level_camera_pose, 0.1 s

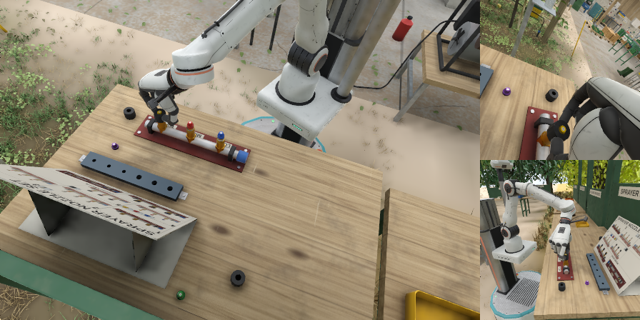R -181 676 594, -1 100 -1, -75 0 66, 14, tips 25 41 154, 25 89 156, 9 64 89, -14 61 79, -31 59 72. Camera 767, 8 83 55, 100 -9 0
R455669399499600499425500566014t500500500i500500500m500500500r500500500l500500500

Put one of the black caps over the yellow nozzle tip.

R455669399500600500458500591000t502514495i502487494r499500500l501500500
